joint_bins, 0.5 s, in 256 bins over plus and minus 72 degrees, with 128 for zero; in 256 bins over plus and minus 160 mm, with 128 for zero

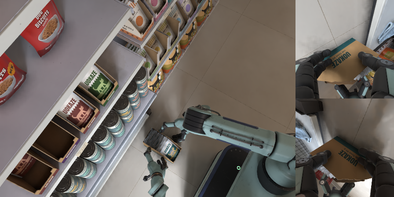R joints -14 94 -43 103 -24 -80 -111, 568 -129 75, 42 55 -73, -82 -12 -56, 80, tips 0 -52 177, 15 51 178, -15 51 178. L joints 56 105 46 103 38 -37 75, 569 18 75, 43 -54 -73, 82 -11 56, 79, tips 0 51 176, 15 -50 178, -15 -51 178. Torso joints 27. Camera 428 171 1660, 22 -25 -94, -84 -54 -5

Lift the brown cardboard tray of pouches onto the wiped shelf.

127 128 129 128 129 129 128 135 128 128 128 128 128 128 128 128 128 127 129 128 128 128 127 129 134 128 128 128 128 128 128 128 128 128 128
